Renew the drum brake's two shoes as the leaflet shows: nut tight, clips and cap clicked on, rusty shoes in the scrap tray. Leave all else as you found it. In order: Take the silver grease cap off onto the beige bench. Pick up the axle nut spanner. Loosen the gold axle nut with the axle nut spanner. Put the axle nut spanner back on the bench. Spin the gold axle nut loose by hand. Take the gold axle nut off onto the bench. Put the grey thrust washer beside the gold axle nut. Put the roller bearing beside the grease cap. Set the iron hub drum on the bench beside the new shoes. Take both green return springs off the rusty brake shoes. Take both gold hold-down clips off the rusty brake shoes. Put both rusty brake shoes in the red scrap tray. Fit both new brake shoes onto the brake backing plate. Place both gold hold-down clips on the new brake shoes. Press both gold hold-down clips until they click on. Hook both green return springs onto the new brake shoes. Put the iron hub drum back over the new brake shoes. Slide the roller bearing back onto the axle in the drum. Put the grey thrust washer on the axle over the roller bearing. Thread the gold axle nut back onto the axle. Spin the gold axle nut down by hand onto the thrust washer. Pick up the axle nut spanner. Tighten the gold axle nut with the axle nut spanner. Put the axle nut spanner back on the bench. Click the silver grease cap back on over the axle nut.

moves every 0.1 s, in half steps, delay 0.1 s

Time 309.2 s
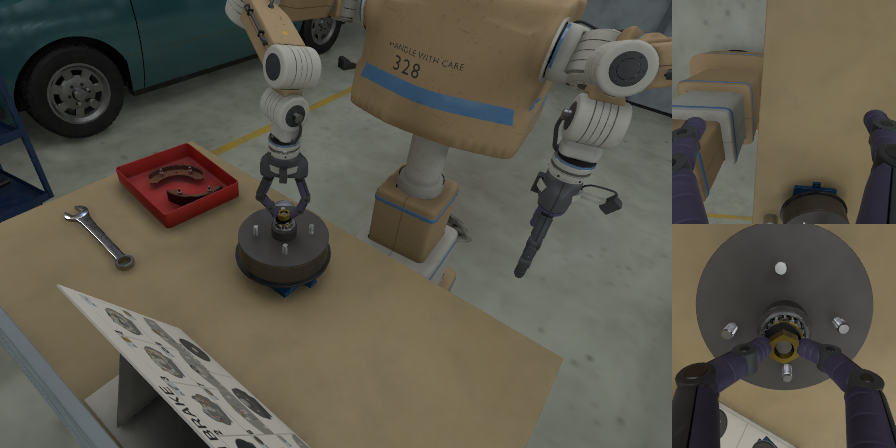C540 R485645425500600500600500494018t500482646i500517646e467555471 L595622387499600501452500412126t500575646i500426646e647535387

R500498500500608500500
R498498501498608501500e502498499
R498498501498608501500
R498498501500610500500e505496497
R498498501500610500500
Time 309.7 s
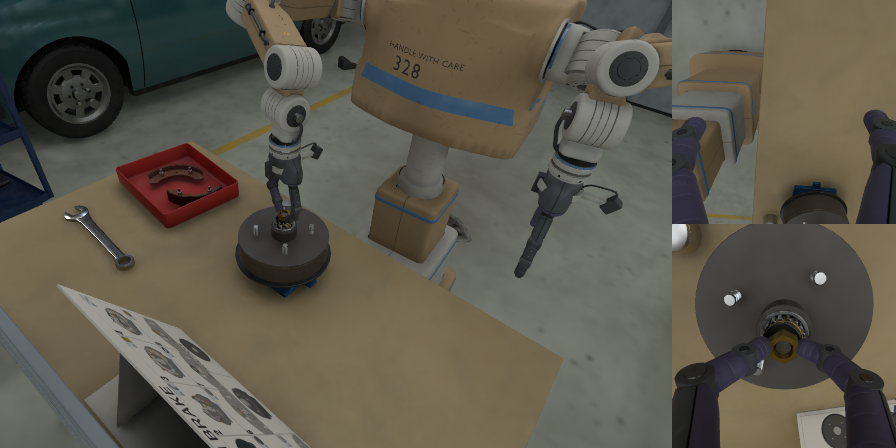C540 R485645425500600500553500415018t500482646i500517646e467554471 L595622387499600501452500412126t500575646i500426646e647535387

R499498503500610500500e503498498
R499498503498608501500
R498498504498608501500e500506500
R498498504500602500500e503502498
R499498503500566500500
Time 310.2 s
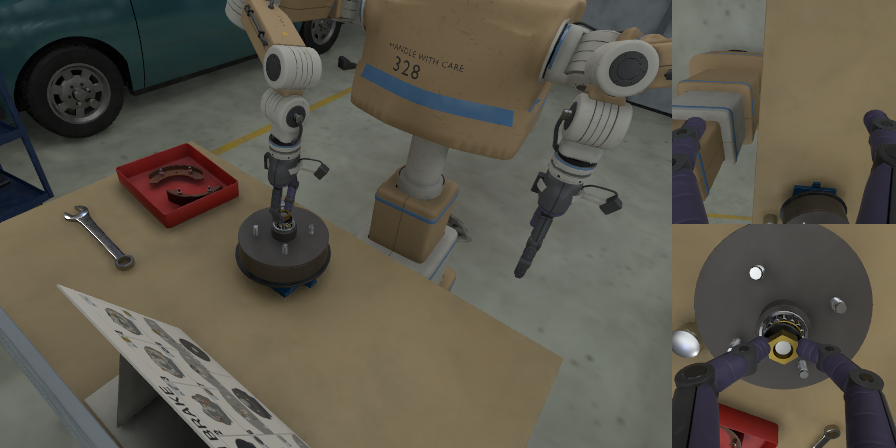C540 R485645425500600500461500408018t500482646i500517646e467555471 L595622387499600501452500412126t500575646i500426646e647535387

hold
hold
hold
Rt500508497i500489496
R499496503t500499500i500499500
Rt500498500i500502500
